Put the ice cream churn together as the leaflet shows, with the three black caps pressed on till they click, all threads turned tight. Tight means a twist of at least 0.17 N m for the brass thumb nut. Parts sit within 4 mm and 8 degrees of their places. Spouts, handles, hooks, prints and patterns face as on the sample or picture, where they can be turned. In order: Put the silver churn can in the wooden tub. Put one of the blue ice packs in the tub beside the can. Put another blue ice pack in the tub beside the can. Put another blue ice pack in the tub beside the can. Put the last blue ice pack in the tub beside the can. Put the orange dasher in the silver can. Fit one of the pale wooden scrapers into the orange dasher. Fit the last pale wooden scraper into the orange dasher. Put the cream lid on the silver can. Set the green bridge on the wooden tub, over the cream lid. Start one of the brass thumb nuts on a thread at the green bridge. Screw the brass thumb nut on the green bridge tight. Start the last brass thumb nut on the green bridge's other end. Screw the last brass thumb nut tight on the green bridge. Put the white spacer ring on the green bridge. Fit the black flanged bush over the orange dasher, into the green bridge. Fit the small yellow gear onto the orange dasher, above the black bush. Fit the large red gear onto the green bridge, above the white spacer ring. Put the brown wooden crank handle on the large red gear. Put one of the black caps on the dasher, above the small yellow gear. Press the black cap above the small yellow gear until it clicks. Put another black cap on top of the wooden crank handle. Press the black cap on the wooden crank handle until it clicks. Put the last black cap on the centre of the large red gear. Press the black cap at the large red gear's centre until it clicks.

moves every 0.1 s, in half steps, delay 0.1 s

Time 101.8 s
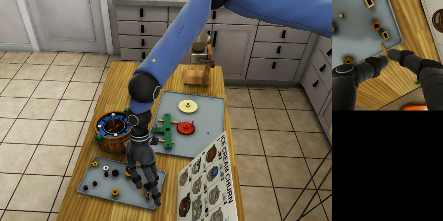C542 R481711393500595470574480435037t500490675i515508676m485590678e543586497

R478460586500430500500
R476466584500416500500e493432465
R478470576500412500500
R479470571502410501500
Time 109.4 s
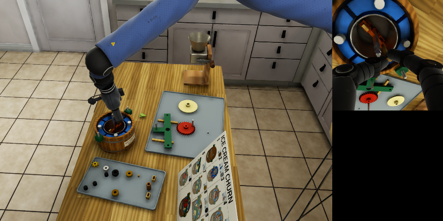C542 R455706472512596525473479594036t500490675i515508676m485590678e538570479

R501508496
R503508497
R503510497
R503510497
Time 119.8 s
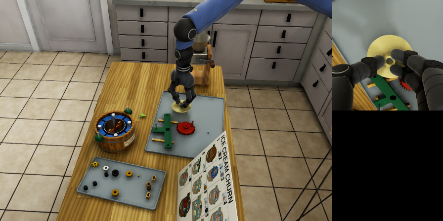C542 R519716506500600500581500441009t500484675i515515677m485515677e602586558

R405444436e414476441
R404444437e417476438
R402444439e418480433
R400444442e420482430
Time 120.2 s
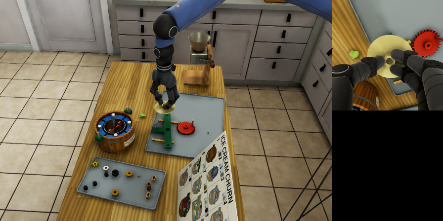C542 R499705492500600500581500441009t500484675i515515677m485515677e584581546

R397448442e419474422
R396452444e417452406
R394454445e419462403
R392454446e423480402
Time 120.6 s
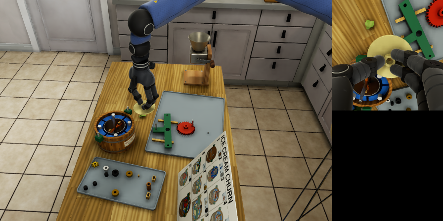C542 R477695480501600500581499441009t500484675i515515677m485515677e567574529

R399470449
R409484453
R433498465
R461510478
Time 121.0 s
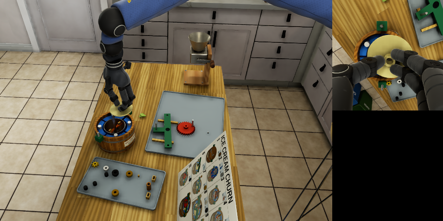C542 R455689469501600500581499441009t500484675i515515677m485515677e552571509

R485514490
R497510495
hold
hold
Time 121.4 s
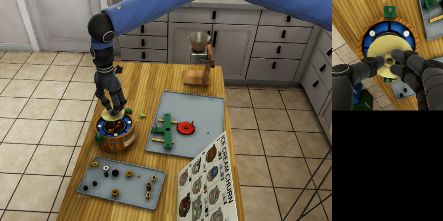C542 R449691466501600500581499441009t500484675i515515677m485515677e548574503

hold
hold
hold
hold
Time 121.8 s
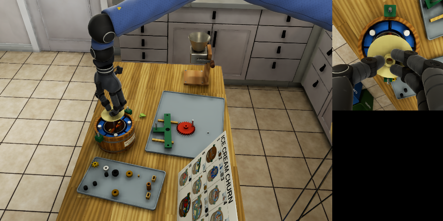C542 R449692466500600500581500441009t500484675i515515677m485515677e548574503

R504500498503500505500
R505502497510500513500
R507504495510500513500
R505504494506500508500
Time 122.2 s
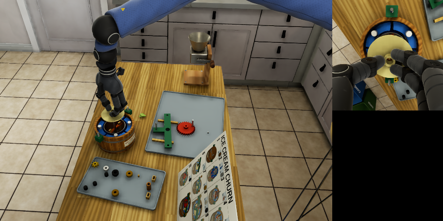C542 R449692466494600504580507441009t500484675i515515677m485515677e549573505

R504508495
R503510497
R501510498
R501508498
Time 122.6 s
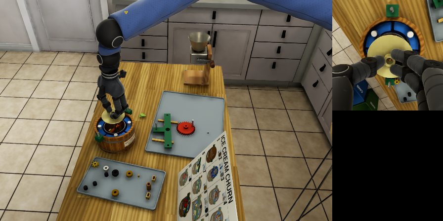C542 R449695466492600506580509441009t500484675i515515677m485515677e550574506

R503508497
R503508497
R503508497
R503508497
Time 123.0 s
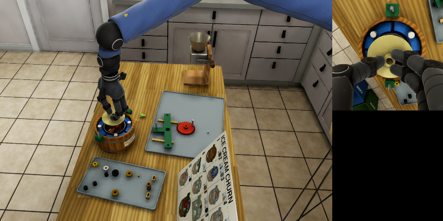C542 R449697466493600506580509441009t500484675i515515677m485515677e549576506

R503508497
R503508497
R503508497
hold
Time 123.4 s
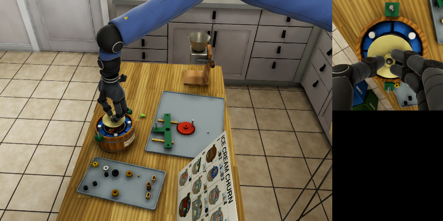C542 R450700466493600506580509441009t500484675i515515677m485515677e549577506

hold
hold
hold
R501510498
R501524498e489516485
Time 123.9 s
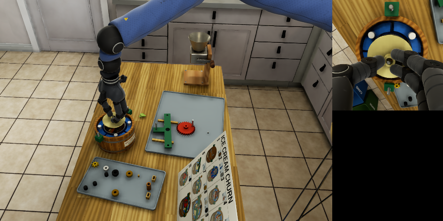C542 R450700466492600506580509441009t500484675i515515677m485515677e549578506

R503528497e489518485
R501520496e492518491
R503514497e494520495
R504508498
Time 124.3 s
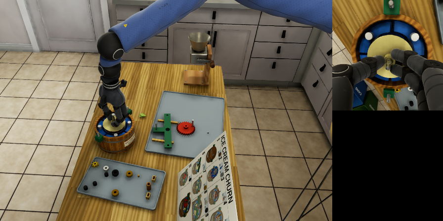C542 R449706466493600506580509441009t500484675i515515677m485515677e548580505

hold
hold
hold
R501500496t500519491i500485494m500488495
R501504496t500524488i500481492m500483493
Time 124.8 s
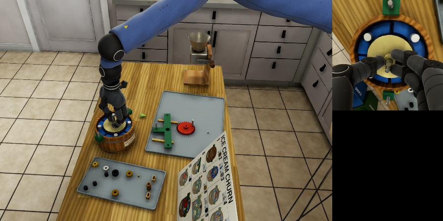C542 R450707466493600506580509441009t500484675i515515677m485515677e548581505

R501508498t500524488i500480491
R501510498t500524488m500482493
R503514497
R503518497
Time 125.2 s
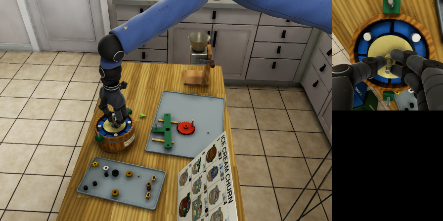C542 R449708466492600506580510441006t500485675i515513677m485515677e548582505

R503522497
R503524497
R503524497
R503528497
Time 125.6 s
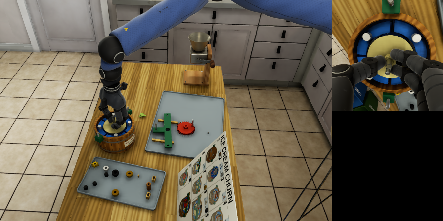C542 R449709466492600506580510441006t500485675i515514677m485515677e547583504

R503534497
R503538497
R500498497
R501498498
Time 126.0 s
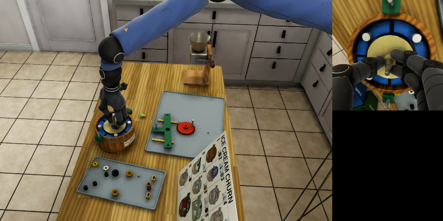C542 R449709466492600506580510441007t500484675i515513676m485514676e547583504

Rm500481492
Rt500519491i500481492m500482492
Rt500516493i500483493m500484493
Rt500513495i500486495m500487495
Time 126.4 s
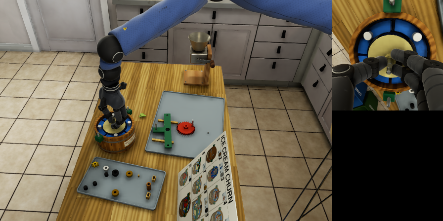C542 R449708466492600506580510441004t500488673i515514677m485515677e547582504

Rt500508497i500490497m500491497
R508506499t500503499i500497499m500497499
Rt500500499i500500499m500501500
Rt500500499i500502500m500502500
